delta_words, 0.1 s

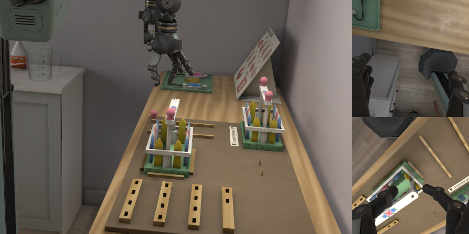R -10 402 1540, 0 100 0, 67 0 74, 41, tips 0 -30 145, 23 102 129, 0 29 147, -23 102 130. L -77 403 2100, 0 100 0, 2 0 -100, 126, tips 0 76 145, 23 -74 147, 0 -74 147, -23 -74 147. Base. Camera 631, 2 32 95, 100 -7 0

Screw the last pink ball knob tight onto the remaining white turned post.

R left 6 down 1 away 54 ccw 15 open 1t500500500i500499501m500501500r500502499 L right 0 B500500500
